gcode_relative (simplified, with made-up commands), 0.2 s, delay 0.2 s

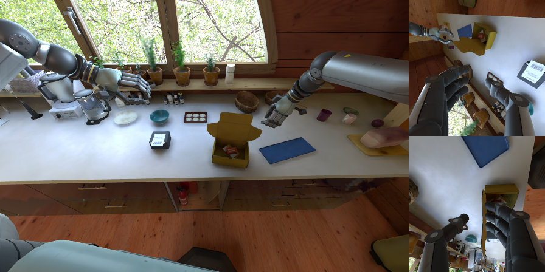R 717 -207 239, 17 34 -93, -99 7 -15, 30, tips 0 -24 145, 23 23 146, 0 23 147, -23 23 147. L 574 316 396, 36 -70 -62, -13 62 -77, 29, tips 0 24 145, 23 -23 147, 0 -23 147, -23 -23 147. Base. Head 9 45. Camera 136 14 666, 70 11 -71, 16 -99 0

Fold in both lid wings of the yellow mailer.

T1 G91 G1 X0.0 Y0.0 Z0.0 A0.0 B0.0 C0.0 S29.6
T2 G91 G1 X7.7 Y-11.1 Z-6.7 A1.4 B-1.6 C-3.1 S29.8
